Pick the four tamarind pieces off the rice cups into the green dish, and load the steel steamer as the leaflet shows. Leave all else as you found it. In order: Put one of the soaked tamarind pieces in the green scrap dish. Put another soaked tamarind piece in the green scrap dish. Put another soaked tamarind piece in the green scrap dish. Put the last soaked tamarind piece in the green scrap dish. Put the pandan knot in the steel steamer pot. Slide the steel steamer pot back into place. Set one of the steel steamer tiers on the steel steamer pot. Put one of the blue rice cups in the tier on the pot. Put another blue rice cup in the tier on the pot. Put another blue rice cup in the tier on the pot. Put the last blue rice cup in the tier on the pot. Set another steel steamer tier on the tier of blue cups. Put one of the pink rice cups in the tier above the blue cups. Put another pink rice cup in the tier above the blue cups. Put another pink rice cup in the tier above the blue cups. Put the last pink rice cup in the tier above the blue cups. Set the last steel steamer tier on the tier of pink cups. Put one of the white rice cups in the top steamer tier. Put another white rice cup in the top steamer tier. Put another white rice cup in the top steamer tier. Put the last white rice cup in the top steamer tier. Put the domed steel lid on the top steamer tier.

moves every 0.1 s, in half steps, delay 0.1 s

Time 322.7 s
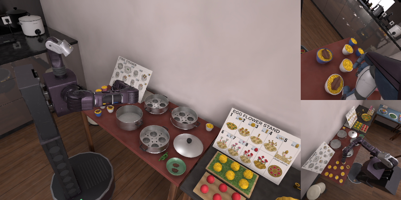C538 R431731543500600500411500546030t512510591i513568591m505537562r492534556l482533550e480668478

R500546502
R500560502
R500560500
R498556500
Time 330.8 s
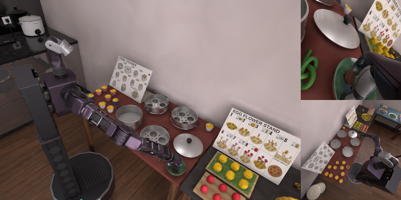C538 R550756420501600500595500532024t513512591i514561592m505537558r492534552l482534547e474674405

hold
R495494503t499500500i500498499e502492498
R495488503t499500500i500499500e503486496
R498470502500496500500t499498500i500502500e500478490
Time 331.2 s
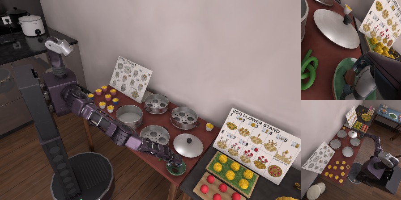C538 R550755420501600500595500533025t513512591i514561592m505537558r492534552l482534547e474674405

R493456503500492500500t500496501i499504500
R482450513500482500500t500495502i499504500
R468450525500472500500t500497501i499505500
R454456535500464500500t500501499m500500502r500500502l500500501
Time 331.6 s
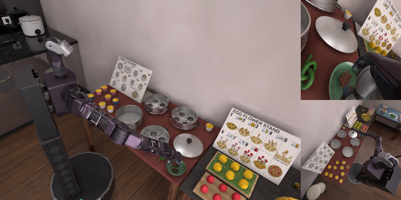C538 R549748421501600500592499539030t512508592i513565592m505537558r492534552l482534547e473668401

R447466542500462502500t500503498i500502499m500500503
R442474546500460502500m500500503l500500501
R440478549500460500500m500500502r500500502l500500501
R440480549500460500500m500500502l500500501
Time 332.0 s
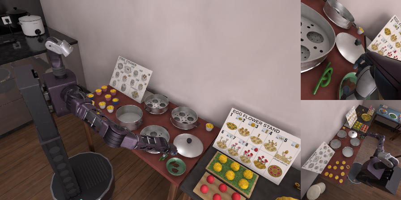C538 R539741429501600499579500562030t512510591i513568591m505537561r492534554l482534548e468663394

R440484549500460502500l500500501
R440486549502460502500
R440488547502462502500
R440490547500462500500l500499501
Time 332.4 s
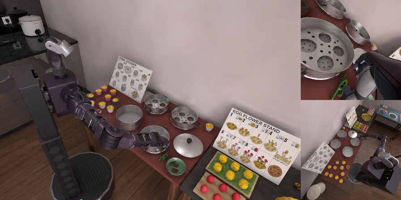C538 R528738437501600499561500579030t512510591i513568591m505537562r492534555l482534549e464661390

R440492547500460500500
R440490549500460502500
R440490549500462502500
R440492547500462502500
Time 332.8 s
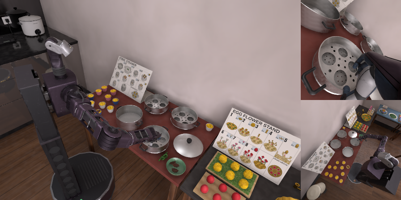C538 R514736448501600499532500595030t512510591i513568591m505537562r492534555l482533550e463661389

R440492549502460502500
R440492549502462500500
R442494548500462500500
R442494548500462502500
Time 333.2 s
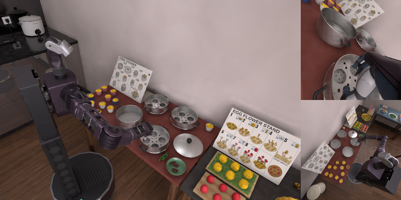C538 R502734458501600500505500600030t512510591i513568591m505537562r492534555l482533550e464661390

R440494547500460502500e520498517
R440494548500462500500
R445494544500464500500
R466498527500478502500
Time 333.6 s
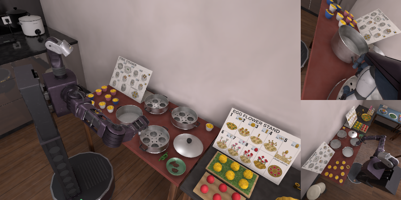C538 R490733468501600500477500597030t512510591i513568591m505537562r492534555l482533550e468661394

R486498512
hold
R498498502500500500500
R495498503500498500500
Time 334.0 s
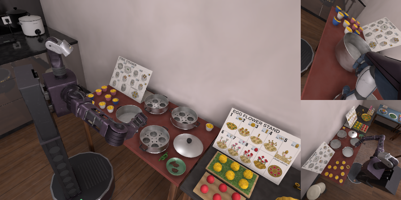C538 R485733471500600500467500594030t512510591i513568591m505537562r492534555l482533550e469662396

R477498521500484500500
R454496537500470500500
R442496546500462500500
R440494549500462500500
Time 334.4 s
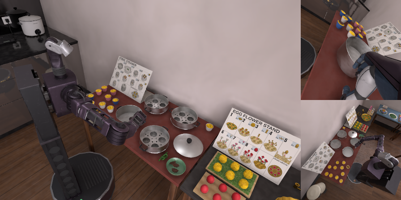C538 R480732475500600500457500590030t512510591i513568591m505537562r492534555l482533550e471663398

R440494549500462500500
R440496547500462500500
R440496547500460500500e532504557
R440496547498460500500e533500564
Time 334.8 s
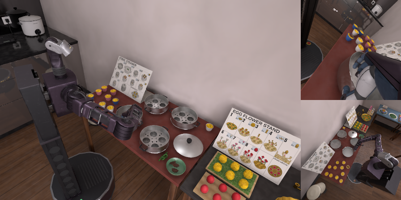C538 R468731485501600500433500575030t512510591i513568591m505537562r492534555l482533550e478665408

R440494547500462500500
R440496548500462502500
R440496548500462502500
R440496547500462500500
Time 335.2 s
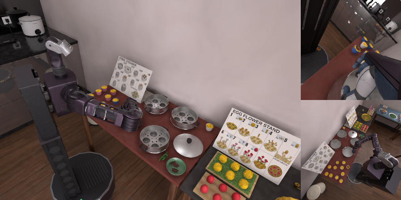C538 R456730494501600500415501553030t512510591i513568591m505537562r492534555l482533550e484666423

R440496547500462500500
R440496547500462500500e510504591
R440496547500462500500
R440496547500462500500
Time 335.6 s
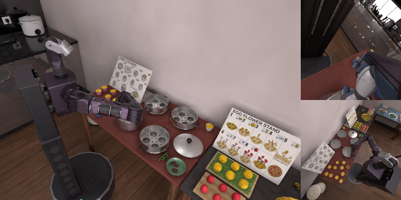C538 R445730503500600500405501530030t512510591i513568591m505537562r492534555l482533550e487668441

R440496547500462500500
R440496547500462500500
R440496546500462500500
R440498546500462500500e471504595
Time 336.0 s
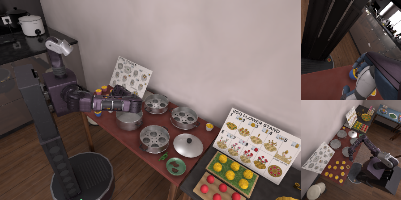C538 R431729514501600499400501499030t512510591i513568591m505537562r492534555l482533550e485670462

R438498547500462500500e465502594
R440498547500462500500e458504593
R442500546500464500500e453508584
R445502542502464500500e449498581
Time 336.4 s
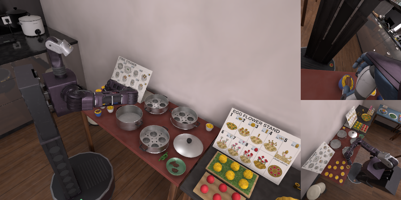C538 R420729522501600499403501474030t512510591i513568591m505537562r492534555l482533550e477671482

R454508533502470500500
R466510525500478500500
R482508513500488500500
Re493510505
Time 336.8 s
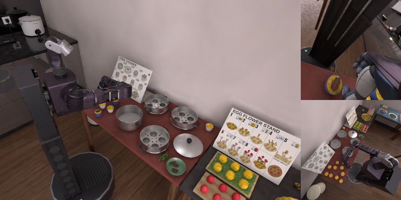C538 R409730531501600499413500451030t512510591i513568591m505537562r492534555l482533550e468672495

hold
hold
hold
hold
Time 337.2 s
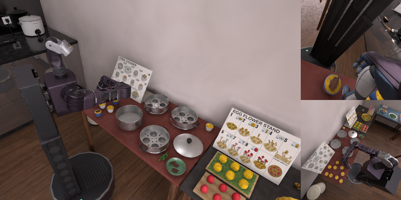C538 R408730531500600500414500449030t512510591i513568591m505537562r492534555l482533550e467673496

R498502500
hold
hold
R500500500
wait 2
R498522500500496500500e495526495
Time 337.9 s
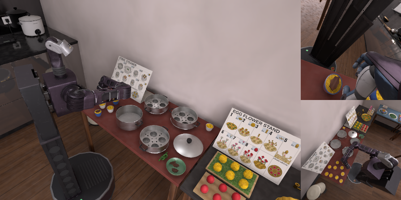C538 R409731531501600500414500449030t512510591i513568591m505537562r492534555l482533550e467673496

R500546500500494500500e486548496
R500560500500494500500
R498564500500494500500
R498558500500494500500
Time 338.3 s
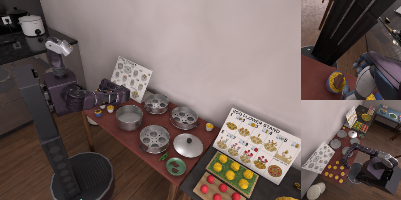C538 R409739531500600500415500447030t512510591i513568591m505537562r492534555l482533550e465681495

R500548500500494498500
R500534500
R498524500
R498512500e495514495
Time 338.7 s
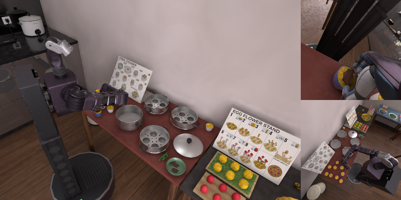C538 R409748532500600499418500443030t512510591i513568591m505537562r492534555l482533550e461687495

hold
hold
hold
Rt501505500i500495501
hold
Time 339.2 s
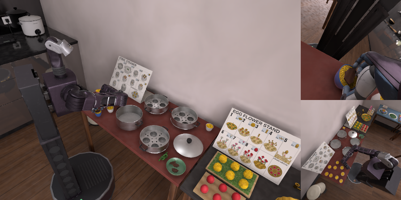C538 R409750532501600500418501443030t513510591i513568591m505537562r492534555l482533550e461688495

Rt501505500
Ri501495500
Rt500501500i500498500m500500499
Rm500500497r500500498l500500498
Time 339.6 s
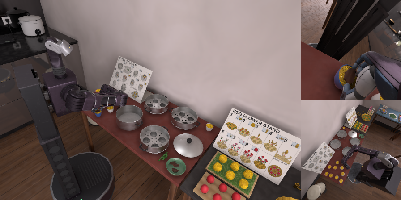C538 R409750531501600500418500443025t513514591i513564591m505537562r492534555l482533550e461688495

R500500500t500502500i500498500
R500496500m500500497r500500497
R500484498500502500500m500500498l501501498
R503468494500506500500
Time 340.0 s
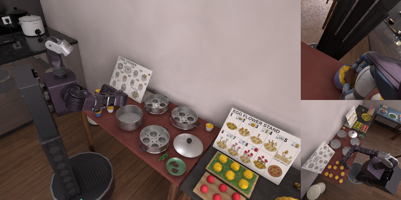C538 R409750531501600500418500443024t513514591i513564591m505537559r492534553l482533548e461688495

R510462485500514500500t500503499i500497499m500500499r499501499l500501499e533472481
R521468469500524500500e550462463
R531474454500534500500e559464442
R536480447500538500500
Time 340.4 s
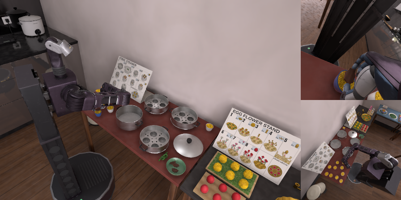C538 R411743528501600500412501452024t513514590i513564591m505537558r491534552l482534547e468683491

R541484446500538500500
R541486446500538502500
R540488448500540502500
R543490446498540500500
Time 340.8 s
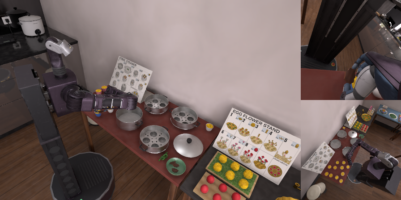C538 R420740517501600500402501478024t513514590i513564591m505537558r491535551l482534547e479679474

R543492446498538500500
R544492448500538500500
R544492448500538500500
R544492448500538500500
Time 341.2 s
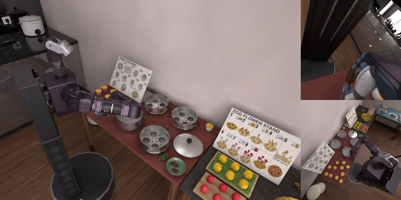C538 R429738506500600500400500507024t513514590i513564591m505537558r491535551l482534547e485676452

R544494450500538500500
R546494450500538500500
R548496451498540500500
R548496451498540500500
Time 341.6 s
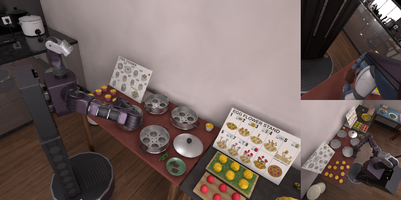C538 R440736495500600500406500535024t513514590i513564591m505537558r491535551l482534547e484673430

R548496451500538500500
R548494453500538500500
R550496453500540498500
R550498453498538498500
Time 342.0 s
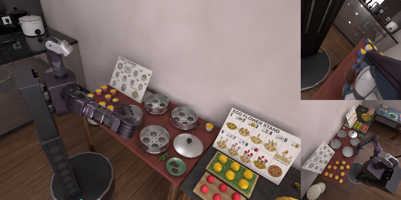C538 R450735484500600500420500560024t513514590i513564591m505537558r491535551l482534547e478669411

R550498453498538500500
R552496453500538500500
R551496455500538500500
R552498453500540500500
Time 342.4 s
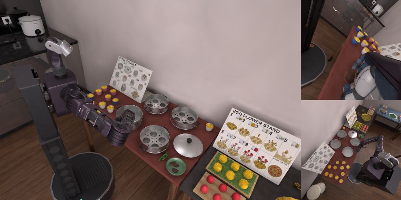C538 R461735474500600500440500580024t513514590i513564591m505537558r491535551l482534547e470665397

R540500464500530500500
R519498483500514498500
hold
hold
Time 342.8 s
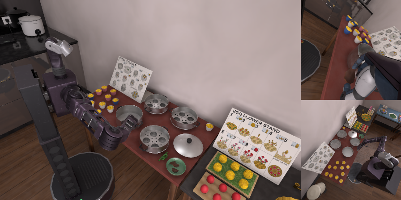C538 R469734466500600500458500591024t513514590i513564591m505537558r491535551l482534547e464662390

hold
hold
R521500483500516500500
R544500464500532500500
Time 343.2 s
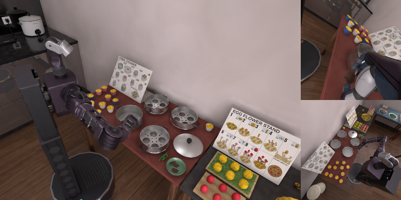C538 R470734467501600500459500591024t513514590i513564591m505537558r491535551l482534547e464662390

R553498456500540500500
R553498456500540500500
R553500458498540500500
R555500458498540500500
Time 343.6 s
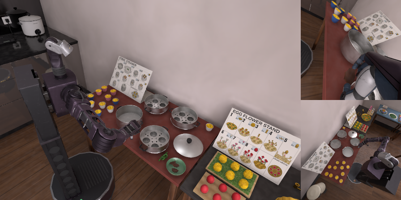C538 R481734457500600500486500599024t513514590i513564591m505537558r491535551l482534547e458659385

R555500458500538498500
R555500458500538498500
R555500460500540500500
R555500460500540500500
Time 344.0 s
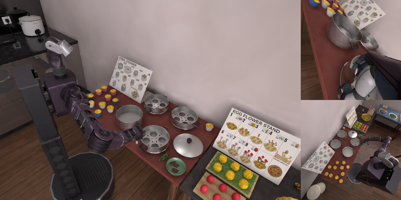C538 R493734448500600500515500599024t513514590i513564591m505537558r491535551l482534547e455657382

R554500462500538498500
R556502462498538498500
R559502460498540500500
R558502462500540500500
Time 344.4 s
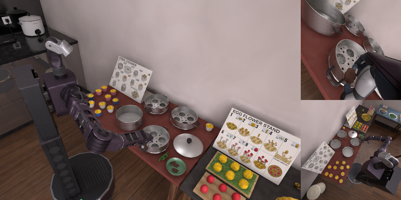C538 R504735441500600500539500592024t513514590i513564591m505537558r491535551l482534547e454657381

R558502462500540498500
R558502462498540498500
R558502464498538500500
R558502464500538500500
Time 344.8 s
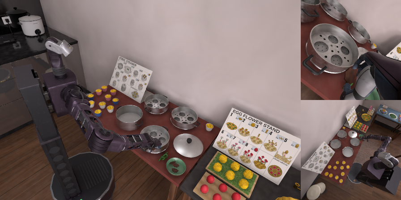C538 R518735431500600500566500575024t513514590i513564591m505537558r491535551l482534547e455657382

R560504465500540498500
R558504466498540498500
R560504467498540498500
R560506467498538500500
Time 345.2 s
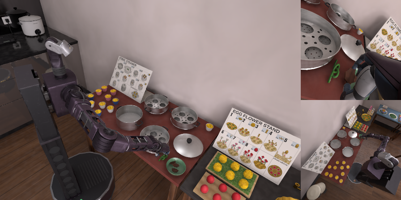C538 R531736424500600500585500553024t513514590i513564591m505537558r491535551l482534547e459659385

R561508469500538500500
R561508469500540498500e532512529
R557510470498538498500
R555508474498536498500
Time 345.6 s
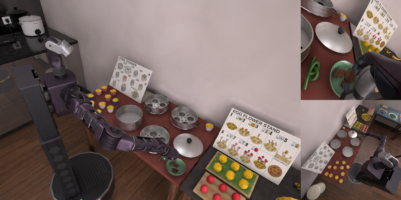C538 R544738417500600501596500527024t513514590i513564591m505537558r491535551l482534547e464663390

R543514480498530500500
R532516487498522500500
R517510495498512500500
hold
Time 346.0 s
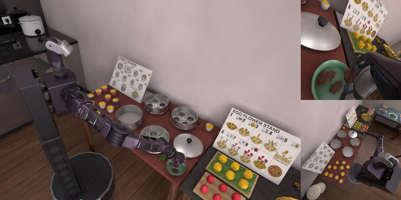C538 R552741413500600500600500508024t513514590i513564591m505537558r491535551l482534547e470666398

hold
hold
hold
hold
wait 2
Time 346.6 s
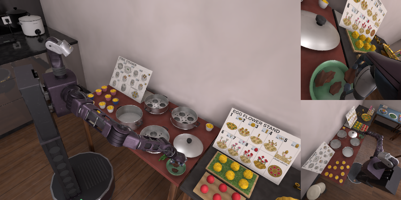C538 R553741413500600500600500507024t513514590i513564591m505537558r491535551l482534547e471666398

R496520501
R494542501
R496552501
R498550502
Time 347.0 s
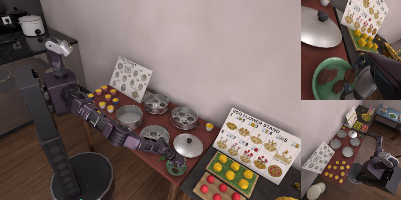C538 R552747413500600500600500507024t513514590i513564591m505537558r491535551l482534547e472668400

R498538502
R496526501
R496514501
R498508502
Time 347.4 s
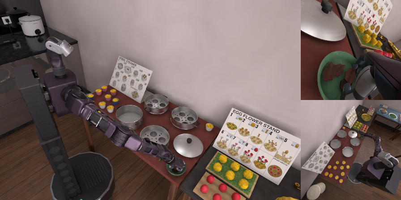C538 R552755413500600500600500507024t513514590i513564591m505537558r491535551l482534547e473674404

hold
hold
hold
R498494502t500501500i500498500
R496488501t501500500i500499500
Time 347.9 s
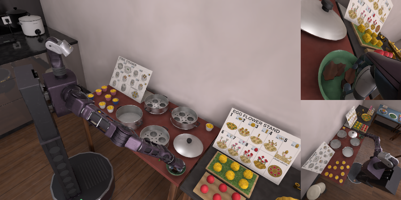C538 R553756413500600500600500507024t513514590i513564591m505537558r491535551l482534547e474675405

R495472503500502500500t500498500i500502500
R493458507t498496500i500504499
R480448523500504500500
R463446541500506500500t500498500i500502500
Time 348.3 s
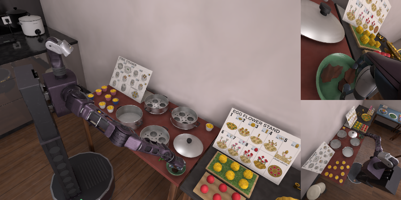C538 R552751413500600500600500506027t513512591i513566591m505537558r491535551l482534547e473671402

R453446556500508500500m500500502r500500502l500500501
R450450563500508500500m500500503r500499502l500499502
R450454565500508500500m500500504r500499503l501499503
R452458561500508500500r500500502
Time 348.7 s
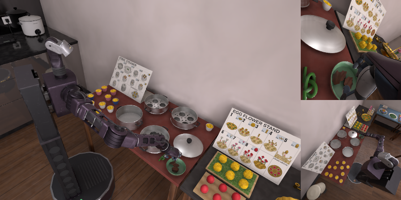C538 R545741421501600500600499502030t513510591i513568591m505537559r491534552l482534547e468664394

R460472549502506500500
R470488536502506502500r500500501
R483496522
hold
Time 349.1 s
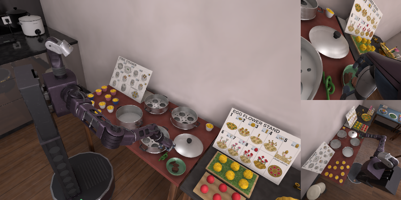C538 R536734432501600500600499497030t513510591i513568591m505537562r491534555l482533550e466662392

hold
hold
hold
R498530500
R498560498498502500500e514512516
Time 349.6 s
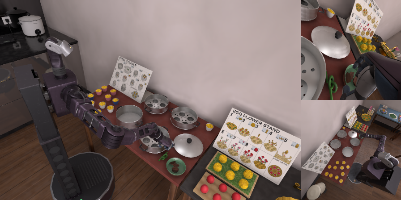C538 R535734434500600500600500496030t513510591i513568591m505537562r491534555l482533550e466662392

R498578498e520518525
R500578500500504498500
R498572500
R498562500500502500500
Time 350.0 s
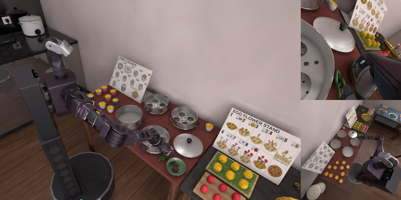C538 R535748434500600500600500494030t513510591i513568591m505537562r491534555l482533550e470666397

R498544500500502500500
R498530502
R498512502
hold
